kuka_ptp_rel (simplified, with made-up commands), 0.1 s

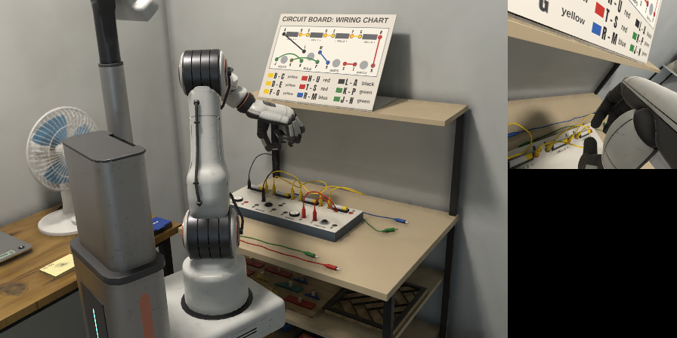R joints -50 7 104 -77 83 83, 541 298 985, 22 -5 -97, 79 -57 21, 8, tips 24 46 155, 25 88 157, 9 62 106, -14 57 94, -30 55 85. Torso joints 380. Camera -537 -967 1519, 56 75 -34, 79 -61 -5

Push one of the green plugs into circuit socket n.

PTP_REL {A1 2.02, A2 -0.88, A3 1.24, A4 0.13, A5 0.14, A6 3.65}
GRIP(7.4)
